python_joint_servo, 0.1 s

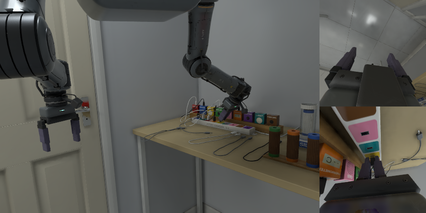R joints 30 4 93 64 -17 -77 -90, 408 -586 59, 55 16 -82, -28 96 1, 15. L joints -48 5 -6 134 15 -85 23, 160 241 143, 0 0 -100, 50 -87 0, 94. Torso joints 670. Base. Camera -629 213 375, 91 -37 -18, -39 -92 -6
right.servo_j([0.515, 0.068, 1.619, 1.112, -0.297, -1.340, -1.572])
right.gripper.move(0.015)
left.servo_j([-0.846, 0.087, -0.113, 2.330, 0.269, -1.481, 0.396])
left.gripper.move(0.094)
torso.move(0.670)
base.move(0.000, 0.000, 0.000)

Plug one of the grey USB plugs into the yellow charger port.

right.servo_j([0.511, 0.065, 1.614, 1.110, -0.292, -1.334, -1.570])
right.gripper.move(0.000)
left.servo_j([-0.848, 0.087, -0.112, 2.332, 0.269, -1.482, 0.395])
